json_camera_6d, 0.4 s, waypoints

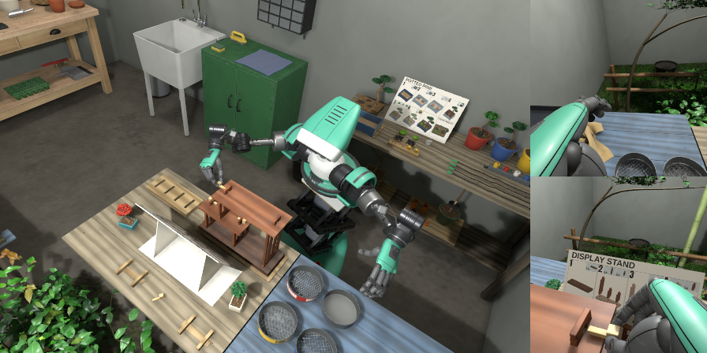R -188 25 1379, 29 92 27, -60 40 -69, 2, tips 15 34 124, 16 58 125, 6 44 65, -9 39 59, -20 38 54. L 293 293 1049, -62 57 54, 17 -57 80, 96, tips 15 31 112, 21 -124 112, 4 -124 114, -12 -125 109, -29 -121 88. Base. Camera 2112, 9 -72 -69
{"right": {"position": [-0.188, 0.025, 1.379], "rotation": [0.742, -0.037, -0.670, -0.604, 0.399, -0.690], "gripper": 0.002, "thumb": [0.015, 0.034, 0.124], "index": [0.016, 0.058, 0.125], "middle": [0.006, 0.044, 0.065], "ring": [-0.009, 0.039, 0.059], "little": [-0.020, 0.038, 0.054]}, "left": {"position": [0.293, 0.293, 1.049], "rotation": [-0.766, -0.590, -0.256, 0.170, -0.570, 0.804], "gripper": 0.096, "thumb": [0.015, 0.031, 0.112], "index": [0.021, -0.124, 0.112], "middle": [0.004, -0.124, 0.114], "ring": [-0.012, -0.125, 0.109], "little": [-0.029, -0.121, 0.088]}, "base": [0.000, 0.000, 0.000]}

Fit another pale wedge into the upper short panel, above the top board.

{"right": {"position": [-0.179, 0.031, 1.375], "rotation": [0.737, -0.033, -0.675, -0.608, 0.405, -0.683], "gripper": 0.000, "thumb": [0.016, 0.045, 0.120], "index": [0.018, 0.048, 0.121], "middle": [0.006, 0.044, 0.065], "ring": [-0.009, 0.040, 0.058], "little": [-0.020, 0.038, 0.054]}, "left": {"position": [0.293, 0.293, 1.049], "rotation": [-0.766, -0.590, -0.256, 0.170, -0.570, 0.804], "gripper": 0.096, "thumb": [0.015, 0.031, 0.112], "index": [0.021, -0.124, 0.112], "middle": [0.004, -0.124, 0.114], "ring": [-0.012, -0.125, 0.109], "little": [-0.030, -0.121, 0.088]}, "base": [0.000, 0.000, 0.000]}
